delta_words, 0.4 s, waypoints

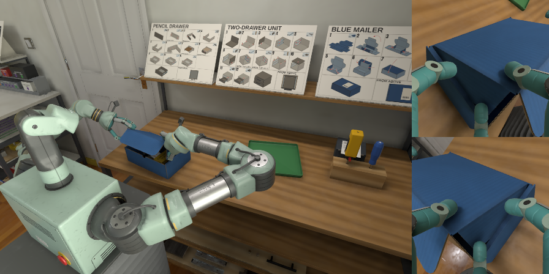R -173 581 867, -32 58 75, 69 69 -24, 63, tips 0 -38 147, 35 20 147, -36 20 146. L -393 590 1016, 84 54 -1, 45 -71 -54, 63, tips 0 40 147, 34 -20 147, -35 -19 147. Base. Camera 738, -2 53 84, 100 4 0

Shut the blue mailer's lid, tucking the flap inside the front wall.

R right 2 up 41 near 4 tipnear 2 cw 2 tipright 1 open 1t500498500i500500500m501499501 L left 2 down 2 near 2 tipleft 3 open 1t500499499i500500500m500500500 B500500500
